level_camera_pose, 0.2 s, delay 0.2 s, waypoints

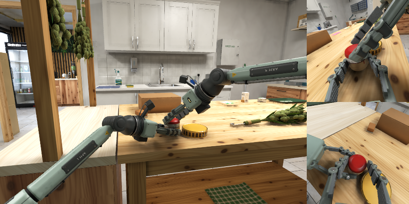R 78 180 610, -49 67 56, 76 0 66, 61. L 62 225 607, 71 31 63, 66 0 -75, 61. Camera 247, 0 19 98, 100 0 0
R519545403451567556576500566061 L516556402571531563566500425061

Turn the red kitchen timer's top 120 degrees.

R519545403471567568592500539052 L515556402571531563566500425052
